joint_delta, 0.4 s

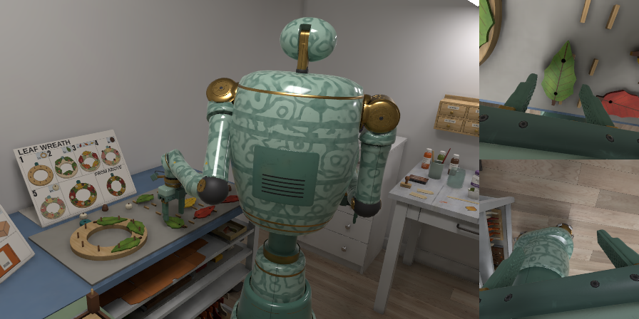R joints 5 3 -12 95 43 -118 52, 362 -196 789, 0 0 -100, 0 -100 0, 110. L joints -40 -11 51 131 65 -115 59, 35 417 853, 0 0 -100, 92 -40 0, 65. Torso joints 427. Base. Camera -1131 -106 1530, 92 22 -33, 25 -97 6

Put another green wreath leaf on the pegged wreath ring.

R500500500499499502499500 L499501493490490520503500 B500500500
